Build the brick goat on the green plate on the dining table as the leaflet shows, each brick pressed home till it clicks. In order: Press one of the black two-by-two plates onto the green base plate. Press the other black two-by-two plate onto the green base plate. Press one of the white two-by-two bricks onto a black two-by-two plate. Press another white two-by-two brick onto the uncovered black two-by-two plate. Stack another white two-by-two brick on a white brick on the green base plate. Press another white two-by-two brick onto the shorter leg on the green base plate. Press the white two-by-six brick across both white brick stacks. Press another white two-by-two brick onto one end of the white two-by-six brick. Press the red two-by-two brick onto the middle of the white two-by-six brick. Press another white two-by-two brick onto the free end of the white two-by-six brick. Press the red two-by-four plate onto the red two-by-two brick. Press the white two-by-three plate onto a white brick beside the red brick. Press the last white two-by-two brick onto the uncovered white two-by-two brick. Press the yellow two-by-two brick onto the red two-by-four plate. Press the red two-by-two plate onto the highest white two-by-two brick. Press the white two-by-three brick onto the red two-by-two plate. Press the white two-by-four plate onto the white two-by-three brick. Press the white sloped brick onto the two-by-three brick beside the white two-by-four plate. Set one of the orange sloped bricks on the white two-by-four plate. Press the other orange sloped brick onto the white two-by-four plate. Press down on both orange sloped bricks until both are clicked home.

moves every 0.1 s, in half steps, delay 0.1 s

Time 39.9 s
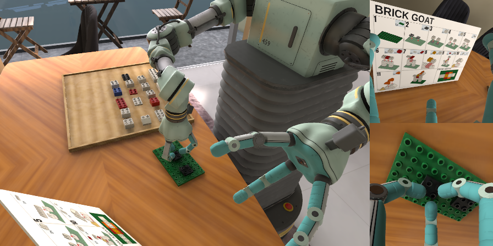C540 R498639384500600500556500417020t500482633i516509632m484509633e485580453 L525569301418539458446424536142t500582647i571459647m429459647e643544314

Rt500502501i497498501m503498501
Rt500502501
Rt500505497i493496496m507496496
Rt500512492i484491487m516491487
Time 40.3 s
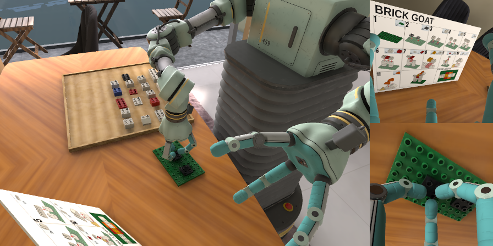C540 R498639384500600500556500417014t500484633i513507633m488507633e485580453 L525569301418539458446424536142t500582647i571459647m429459647e643544314

R501506503t500501500i500500501m499500500
R501514503t500498503i505503504m495503504
R501522503
R501524503t500498502
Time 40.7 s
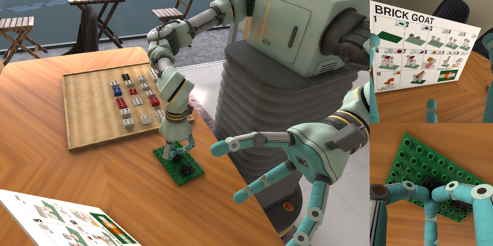C540 R498641384500600500556500417008t500487632i510506631m490505631e485580454 L525569301418539458446424536142t500582647i571459647m429459647e643544314

R501522503
R500520504
R500522504m499501501
hold
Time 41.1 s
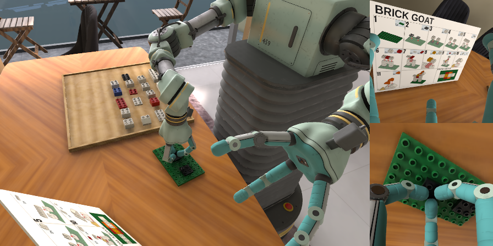C540 R498642384500600500556500417010t500487631i512507632m489506632e486582454 L525569301418539458446424536142t500582647i571459647m429459647e643544314

R500514504t500498502i501501502
R500508504m498502502
R500502504
R500496504m498502503
R500480504t500498503i501502503
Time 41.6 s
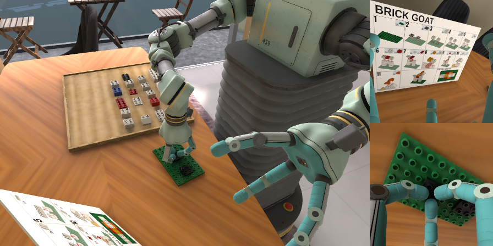C540 R498643384500600500556500417011t500487632i512506632m489507632e486582454 L525569301418539458446424536142t500582647i571459647m429459647e643543313

R501460503t500498502
R503452503t500499500i500500501m499500500
R503464503t500501499i500499499m500499499
R501482503m501499499
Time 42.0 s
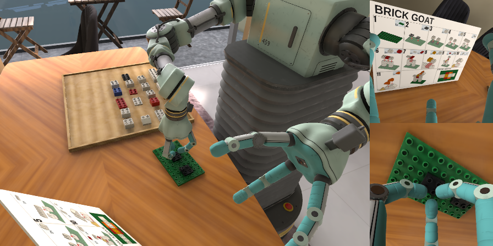C540 R498637384500600500556500417014t500485634i513508634m487508634e485579454 L525569301418539459446424536142t500582647i571459647m429459647e643544314

Rt500501499
Ri500500499
hold
hold
Rt500492506i507504506m493504506
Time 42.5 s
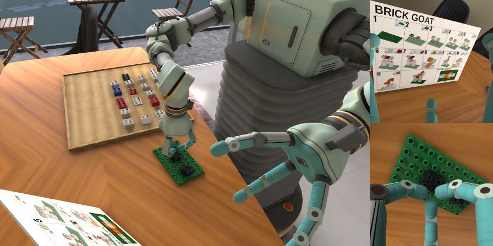C540 R498636384500600500556500417012t500486633i512507633m488507633e485577453 L525569301418539458446424536142t500582647i571459647m429459647e643544314

Rt500475514i525515516m475515515
Rt500451516i544526516m456526516
Rt500444508i546527508m454527508
Ri537521499m463522499
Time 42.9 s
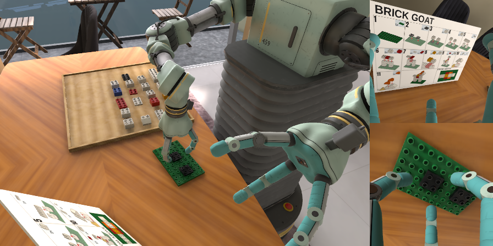C540 R498636384500600500556500417082t500451649i542525650m458524650e485577453 L525569301418539458446424536142t500582647i571459647m429459647e643544314

Rt500477496m479512496
Rt500491498
hold
Rt500498500
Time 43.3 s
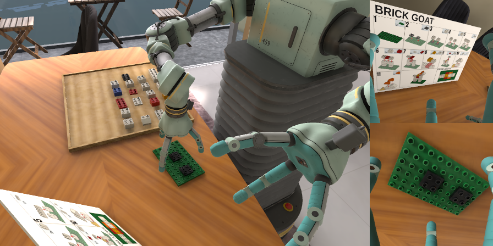C540 R498636384500600500556500417142t500419647i570540647m430541647e485577453 L525569301418539458446424536142t500582647i571459647m429459647e643544314

Ri501501500
R501500503t500506500i496498500m504498500
R498492506t500513500i489494500m510494500
R496484509m510494500
